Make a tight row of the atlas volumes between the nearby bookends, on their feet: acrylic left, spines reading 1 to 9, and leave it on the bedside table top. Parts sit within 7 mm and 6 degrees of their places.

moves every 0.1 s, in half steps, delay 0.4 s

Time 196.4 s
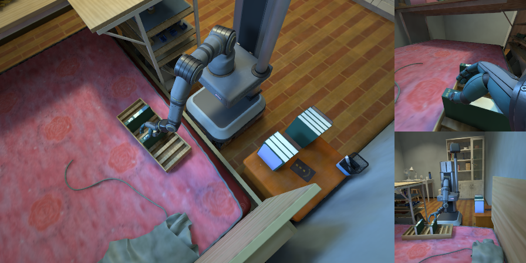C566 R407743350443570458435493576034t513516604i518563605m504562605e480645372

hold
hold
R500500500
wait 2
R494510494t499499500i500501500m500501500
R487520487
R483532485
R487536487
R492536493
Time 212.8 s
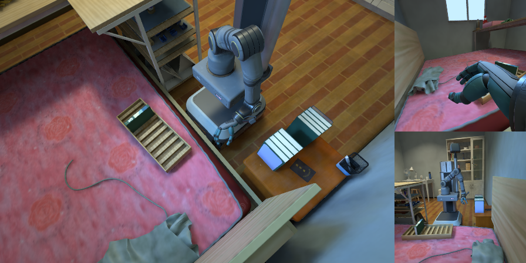C566 R507717326481557420402484512033t513517604i518562606m503562606e528621376

R360516528502526497500
R361516538500526496500
R363516546500526496500
R367518555501526494500
R370518562503526495500
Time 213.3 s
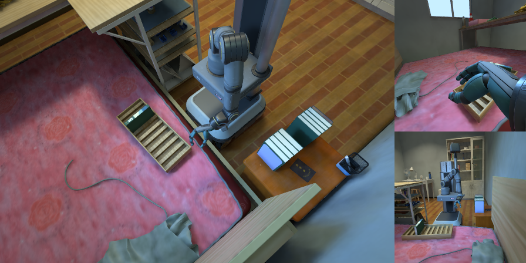C566 R477721328468560426405486529033t513517604i518562606m503562606e517622373

R373518568503524495500
R374518574502524497500
R378518579502524497500
R379518581502524497500
R381518582501524494500
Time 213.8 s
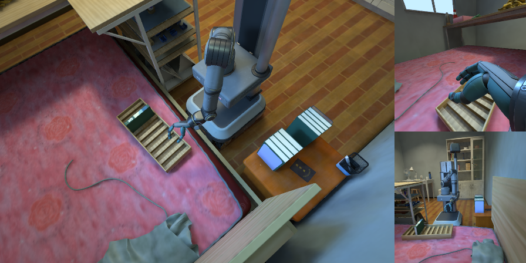C566 R448725339457562434412489546033t513517604i518562606m503562606e505625372

R381518585501524494500
R381516585502524497500
R382516583502522497500e440528515
R381516582502522497500e439532517
R379516581502520497500e438534521
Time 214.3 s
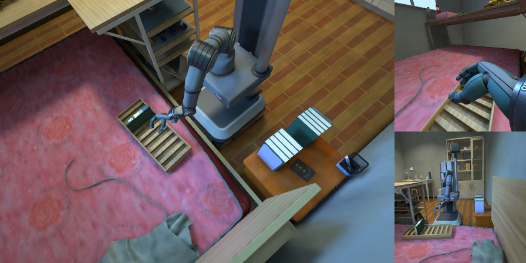C566 R423729356449564443421491561033t513517604i518562606m503562606e491629373

R379518577502520497500e436538525
R386524569502518497500e441544525
R400538543e449562516
R419554514501508498500
R442556491
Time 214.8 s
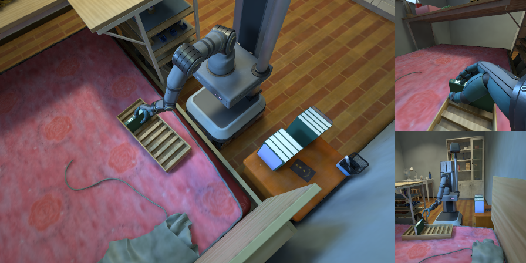C566 R397733374442566452431492572033t513517604i518562606m503562606e478636377

R464548483
R482530487
R492514493
hold
hold
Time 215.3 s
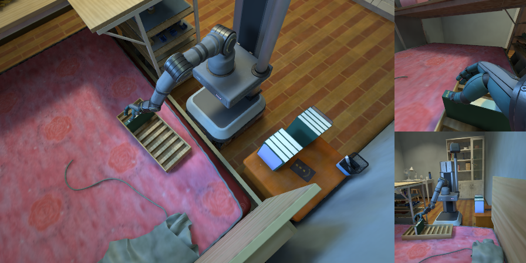C566 R381742378440567456436493576033t513517604i518562606m503562606e470649379

hold
hold
hold
R501500498
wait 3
R494510494i500499500m500499500
R487522490t500501501
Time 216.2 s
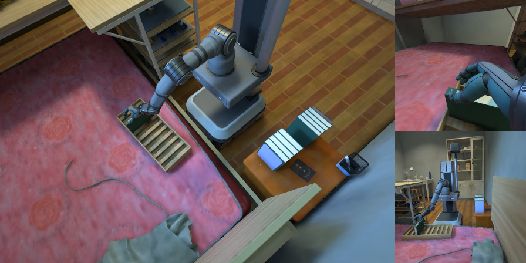C566 R380744377440567456436492576033t513517604i518562606m503562606e469652379

R482534487
R484538488t500501500
R491536492
R496532495
R500520500
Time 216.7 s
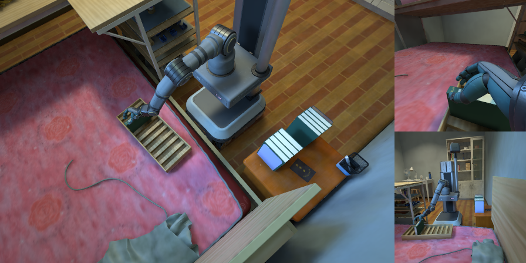C566 R378747375440567456436492576031t513517605i518561606m503561606e469655379

R500510500
hold
hold
hold
R500498500498504499500t500503500i500496500m500497500
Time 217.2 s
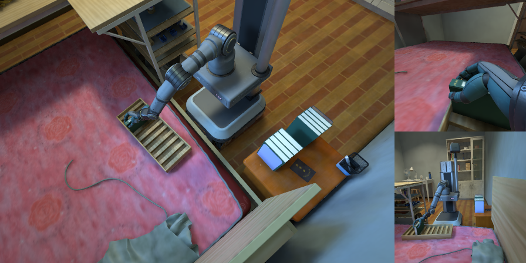C566 R377753374440567456436492576031t513518604i518561606m503561606e468661380

R500498500497508498500t500505500i500494500m500494500
R498498499497510498500i500494500
R497498501497508498500t500504500i500494500m500494500
Rt500504500i500494500m500499500
R499500502497500498500t500505499i500496499m501498499
Rt501515495i500491496m501495497
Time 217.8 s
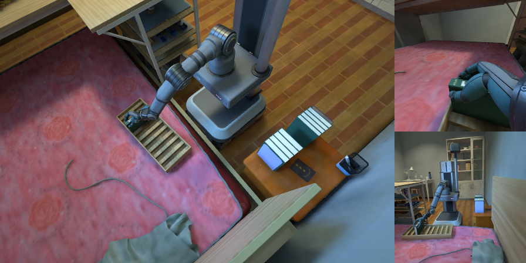C566 R377753374439567457438494578022t513521605i518556606m503556606e468661380

R501498503497496498500t503524491i499485494m501491496
R502492504t503526489i499483493m500491496
R508480510496496500500t503526490m500490496
R518456517495498504500i499483493
R528432526492498509500
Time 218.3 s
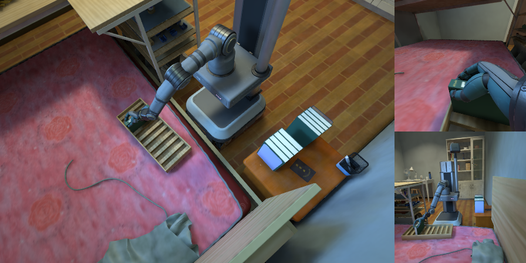C566 R377753374440567457439496579018t513523604i518553605m504555605e467661380

R535410530491500511500
R538398530492500509500
R533378527493500508500
R529366522494500506500e541384517
R524356522
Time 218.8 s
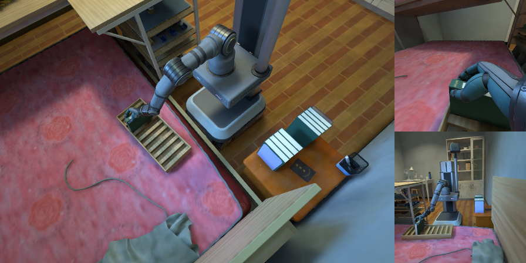C566 R381744378438563453438497578018t512524604i517553605m503554605e468650380

R523354521495500504500
R523356521497500505500
R521366520
R515392514498500503500
R511422509t505526490m500491497
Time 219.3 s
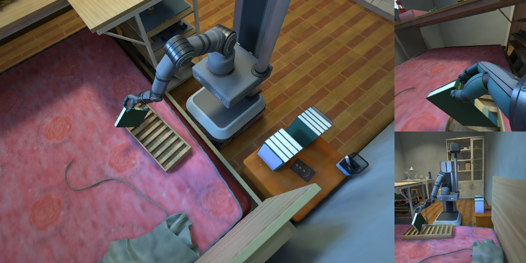C566 R387717383436558450438498578018t512524604i517553605m504554605e476626385

R505456503
R502478504
hold
hold
hold
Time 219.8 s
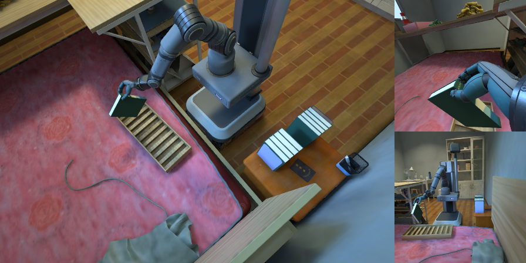C566 R390696386435556449438498578018t513523604i517553605m503554605e486611393

R511494490500498500500
R524490475500494500500
R550480451500488500500
R572474431499484497500
R591468415499478497500
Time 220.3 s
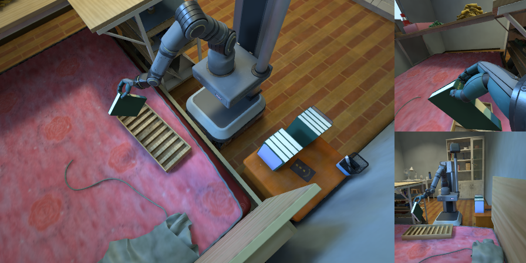C566 R391695386435556449437498578017t513523604i517553605m503554605e487610394

R598466407499476497500
R601464405499474497500
R601464405500474496500
R603466406500474496500
R603466406500472496500
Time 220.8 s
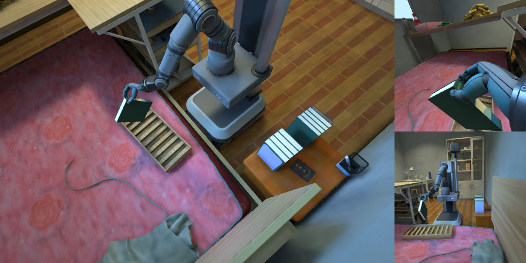C566 R405690371442557442429499570017t513523604i517553605m503554605e496604397

R605466407499472497500
R607466408499472497500
R611468412500472496500
R613468416502472497500
R616468423500472496500
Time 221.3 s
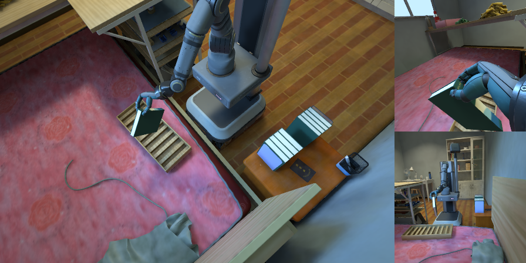C566 R428684351455558432417500555017t513523604i517553605m503554605e506598406

R619468426499472497500
R622468433500470496500
R625470440500470496500
R630470447500470496500
R632472455500472496500
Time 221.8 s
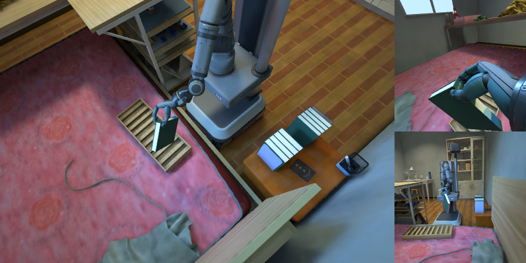C566 R452677333471559425408502538017t513523604i517553605m503554605e511596412

R635472465500472496500
R636472472500472496500
R639472478500470496500
R639472483499470497500
R641474491500470496500
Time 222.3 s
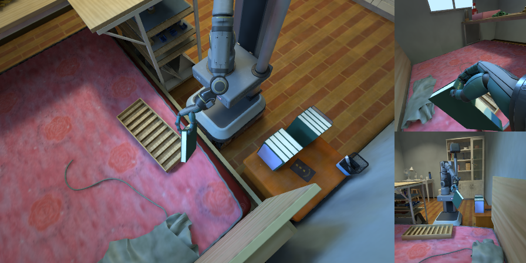C566 R480672322488560421402504518017t513523604i517553605m503554605e514595417

R640474495500472496500
R642476501500472496500
R641476505500472496500
R642478508500472496500t503527489i500484494m500492497
R641478510500472496500
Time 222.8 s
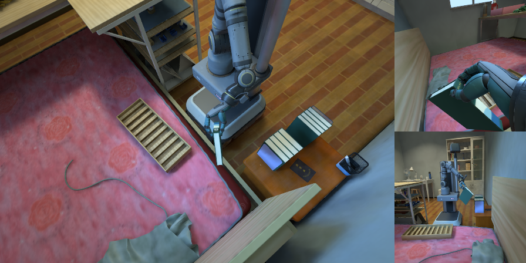C566 R510666319506561421400506497017t513523604i517553605m503554605e516595421

R640480512500472496500
R641480514500474496500
R640482516500476496500
R640484519500476496500
R639484520499476497500
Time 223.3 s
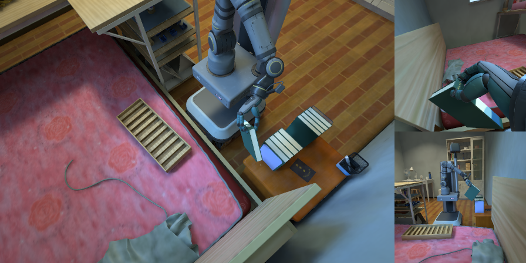C566 R541662320523560424403509478017t512523604i517553605m503554605e518595420

R641484521499478497500e541510471
R642486524501480498500
R641488526502480497500
R636492526500480496500
R631500523500482496500
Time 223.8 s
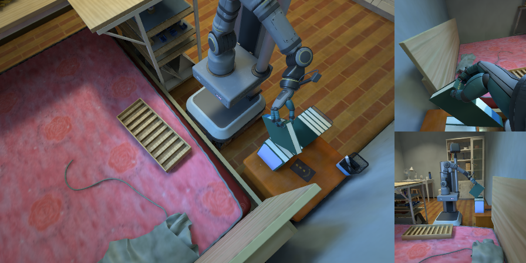C566 R571659324536560429408511462017t512524604i517553605m503554605e524596415

R612522516499486497500
R586548505499490497500
R554580495
R532604486
R517620482500498500500t506527489
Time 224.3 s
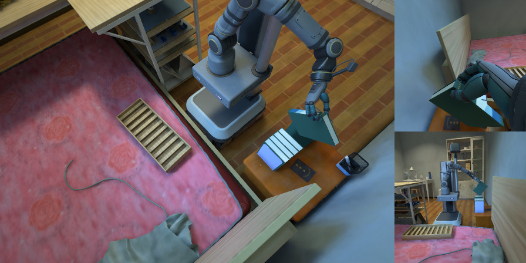C566 R600659329546560435414512451018t511524604i517553605m503554605e536601407

R512624479e554554465
R512624479
R512618479
R510604483
R508586486
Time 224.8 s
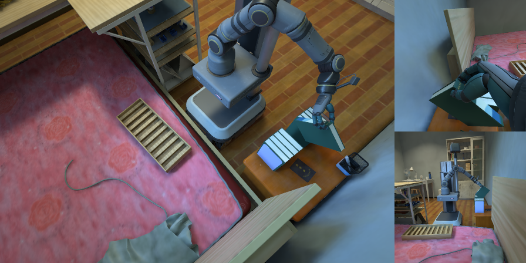C566 R609681327548560435415512448018t512524604i517553605m502554605e547610399

R503560490
R501540494
hold
R498506499
hold
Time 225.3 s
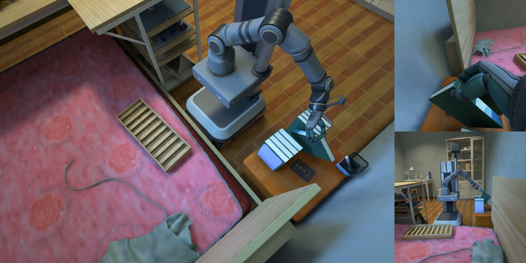C566 R612702323548559435415512448018t512524604i517553605m503554605e556623393

hold
hold
hold
hold
hold
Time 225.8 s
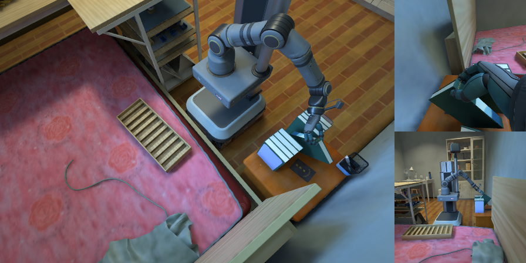C566 R612705323548559436415512448018t512524604i517553605m503554605e557624392

R496494502
hold
hold
hold
R501504505502500497500
R506508513
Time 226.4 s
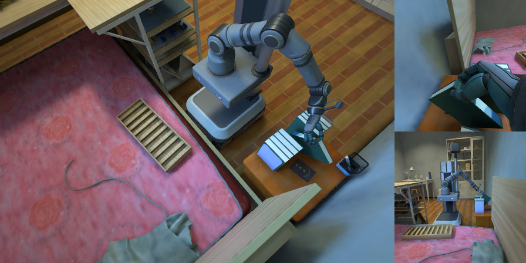C566 R612705323548559436415512448018t512524604i517553605m503554605e557624392

R509516520503500495500
R511518525504500493500
R510518522
R509518520503500495500
R506516513
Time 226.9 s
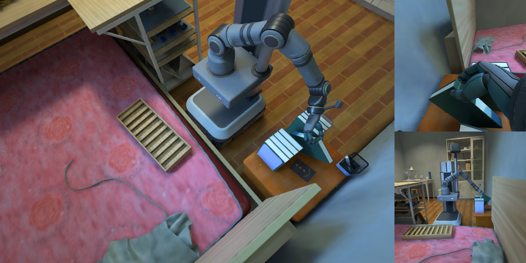C566 R613706324549559436415514448018t512524604i517553605m503554605e557625392

R502516508
R493512512501498498500
R483508520
R470506535502498497500
R460506548
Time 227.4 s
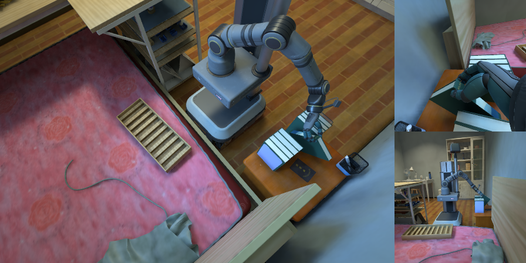C566 R614711328550559437416517449018t511524604i517553605m503555606e559627392

R454510557
R454514561504500498500t506527489i499485495m501490496
R456518562504498498500e490482505
R456522562e490488501
R459526561502496497500e493494496
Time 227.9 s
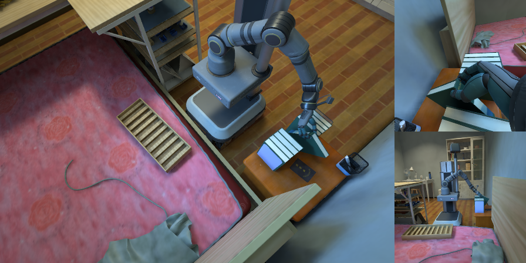C566 R609712335552558438417518448018t512524604i518553605m503555606e557623394

R461530558e497500498
R467530550502496497500e499504495
R473528542e501508494
R482518526503498499500
R489510514
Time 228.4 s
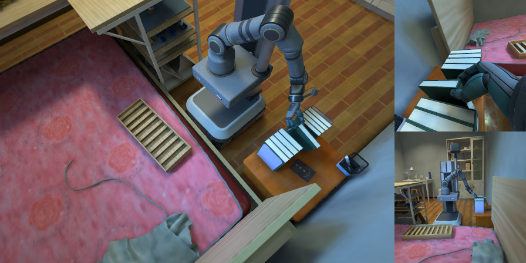C566 R600717348554558439418520446018t513524604i517553605m503555606e556620395

hold
hold
hold
hold
R497500501501496498500t502514496i500492498m500494498
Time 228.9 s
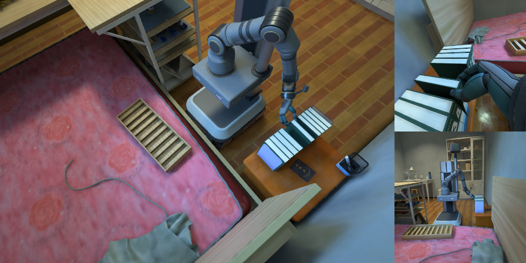C566 R597721353555558440419521445018t514524604i517553605m503555606e556621395

R493502500501492498500t499500500i500499500m500499500
R491502499501490498500t500499500i500501500m500501500
R489500498502488497500t500499500i500502500m500502500
R491494499500478496500t500499500i500502500m500503500
R490490501500466493500t500498500i500503500m500503500
R489486503499458490500t500497500i499503500m500503500
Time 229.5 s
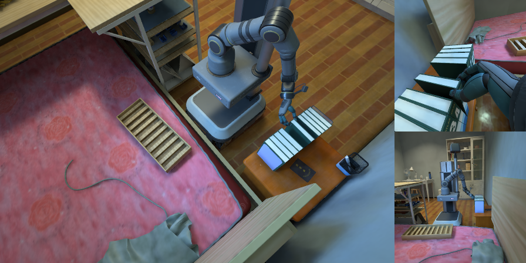C566 R596721353557558442421521443021t514521605i517554606m503555606e555620395

R491488504499456490500
R495488509501460491500t500499500i500501500
R499490509500466493500
R506492513500478496500t499501500
R512494514i501500500m500499499
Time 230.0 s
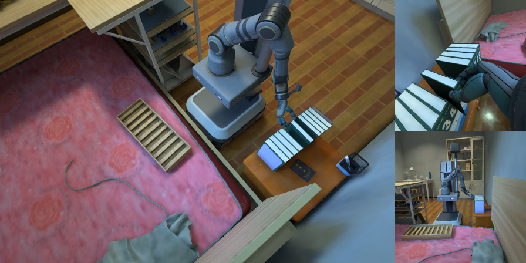C566 R595720354572555457437525427028t514519605i516559606m503560606e551616394

R513490517
R510482518
R495462513
R480446507500496500500
R459444487498490499500
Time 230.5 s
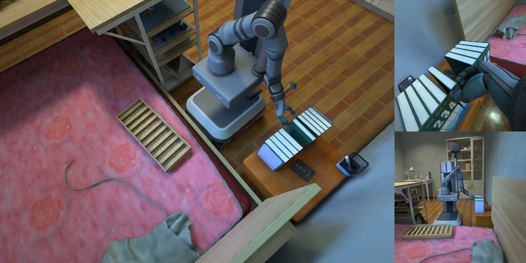C566 R597718357579552469450527418027t513519605i518559606m503559605e548614394

R448456466494480499500
R433476441491468499500
R426492425488460500500
R418500416487454502500
R417504413487454502500e438514444
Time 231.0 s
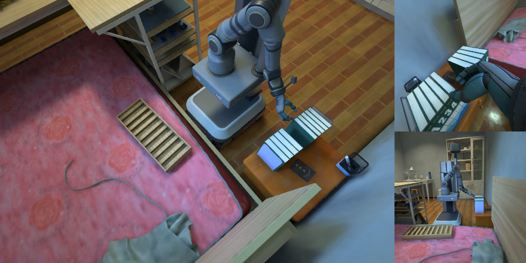C566 R592709357581552472454526415027t513519605i518559606m503559605e540607399

R417504413487452502500e436520443
R417504413487452502500e438528444
R417504413487452502500e438534444
R417504413487452502500e444540446
R419504417487454502500
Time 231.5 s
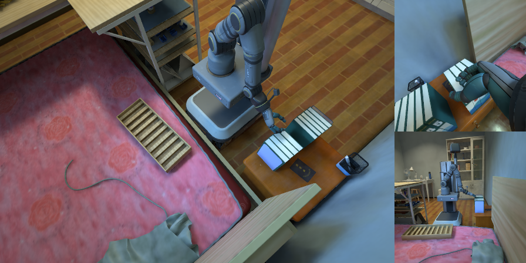C566 R577709340586551493482517403027t513519605i518559606m503559605e527608389

R425504423490456501500
R440502441492466502500
R459502459495476501500
R477500479
R491500492498494499500
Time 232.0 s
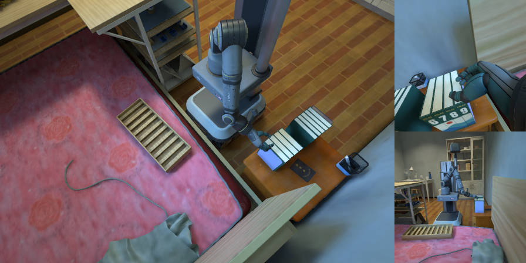C566 R561710323584552517515508401027t513519605i518559606m503559605e516616377

R497498498
hold
hold
hold
hold
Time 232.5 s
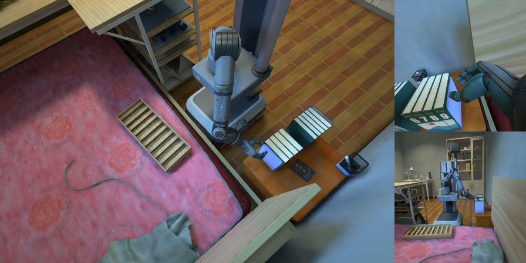C566 R555710318581553525525506403027t513519605i518559606m503559605e513621374

hold
R502500501
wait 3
R501516498499496502500t500498500i500502500m500502500
R504536493497492501500t500492500i500508500m500508500
R507568488496484500500t500487500i500513500m500513500
R510588483494480499500t500483500i500517500m500516500
R512604479493476500500t500485500i500514500m500514500
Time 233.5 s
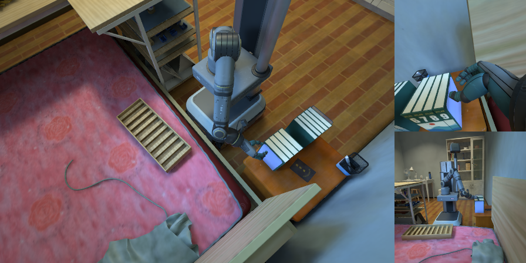C566 R555710318581553525525506403027t513519605i518559606m503559605e513621373

R515608479492476502500
R515610479492476502500
R515610479493476500500
R515610479493476500500
R517604482493478500500
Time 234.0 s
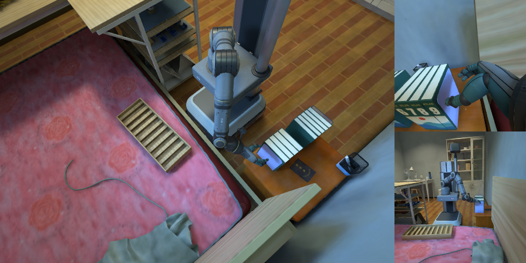C566 R557726315577554533538503408065t513501605i518578606m503578605e513639364

R524582496495484501500
R530556509496490502500
R535530519
R537516524
R534506525
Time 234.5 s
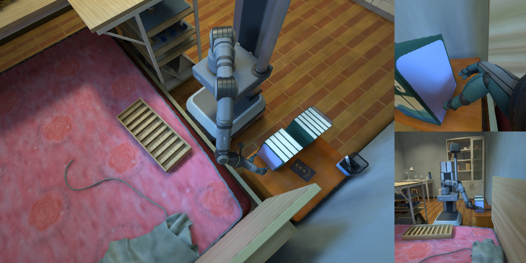C566 R561749311570556544554499416070t513498605i518580606m503580605e515667361

R532500524
R531498523
R534500525t502503501m500499500
R534500525t502507501i501497500m500498500
R532500524t502512501i501494501m500496500
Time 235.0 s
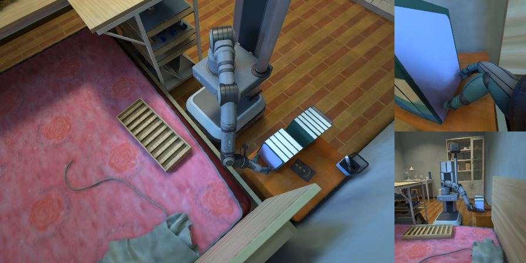C566 R567755314568558545556498417070t511498605i517580606m503580605e518668361

R534500525t502513501i501493501
R531500526t503509501
R533500527t503502500i501496500m500501500
R531498526t503498500i501498500m500502500
R532498524t503497500i501500500
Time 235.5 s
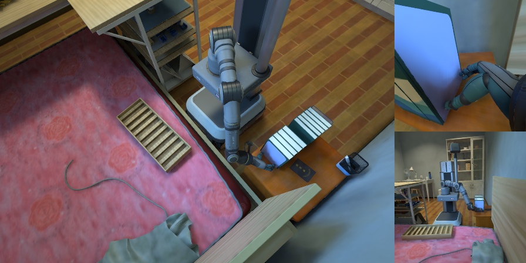C566 R573755318568558545556498417063t510503605i517580606m503577605e521665361

R531498523t503496500i501501500m500502500
R529498522t503495500
R524498519i501502500
Rt503496500m500501500
Ri501502500
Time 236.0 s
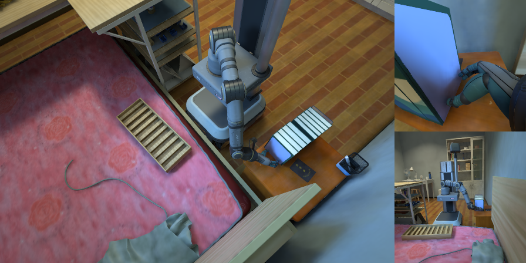C566 R579755323568558545556498417059t510506605i517577606m503578605e523663361

Rt503496500
hold
Rt504498500
Rt504504500i502499500m500499500
R503498502t504502500i502500500
R493494496t504497500i502504500m500504500
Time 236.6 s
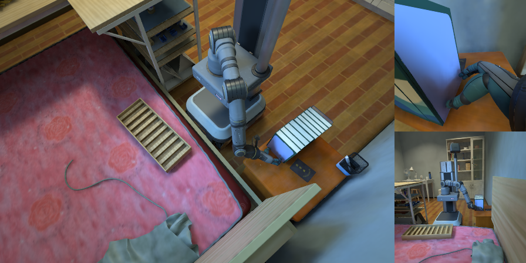C566 R581755325568558545556498417065t509501605i516578606m503580605e523662361

R476484486t504490499i502507500m500509500
R455474473501500498500t503489498i502508499m500510500
R437458476500506500500t501492498i500507498
R429440495501514498500
R423420519500524500500e461394507
R419404538500530500500e458374519
R419396549500534500500e457366533
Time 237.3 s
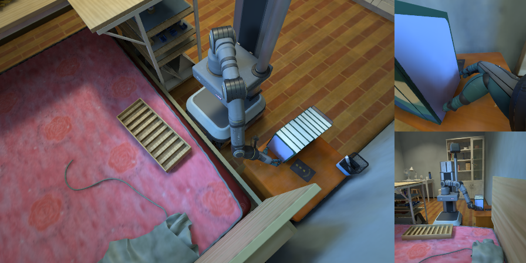C566 R577752322568557545556498417081t512492604i518585605m503588606e521660361

R418392556500536500500e458370547
R421394558501536498500e462378556
R425398555501534498500
R435410547501528498500
R451432536500522500500
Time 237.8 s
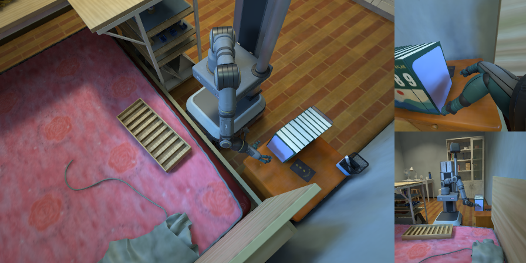C566 R561735326575558531539498408081t513490603i517586605m503590605e512636365

R468456523500514500500
R483478513
hold
hold
hold
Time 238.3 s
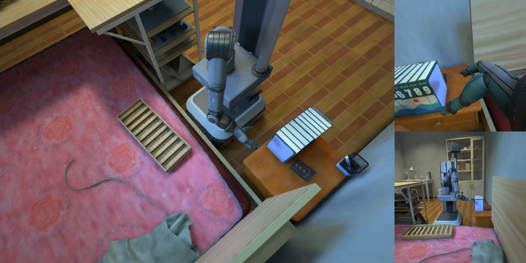C566 R548717336580558514518498402081t513490603i517586605m503590605e507617377

hold
hold
hold
hold
hold
